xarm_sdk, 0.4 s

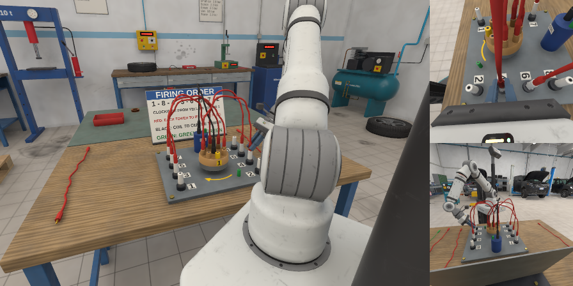R 354 -399 95, 35 56 -75, 85 -53 0, 13. Base. Camera -31 344 475, 56 -72 -40, -79 -61 0
arm.set_servo_cartesian([354.2, -399.3, 94.6, -180.0, -41.1, 58.0])
arm.set_gripper_position(101)
base.move(0.0, 0.0, 0.0)

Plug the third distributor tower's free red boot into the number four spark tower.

arm.set_servo_cartesian([354.3, -399.3, 95.5, -180.0, -41.1, 58.0])
arm.set_gripper_position(217)
base.move(-0.1, 0.0, 0.0)
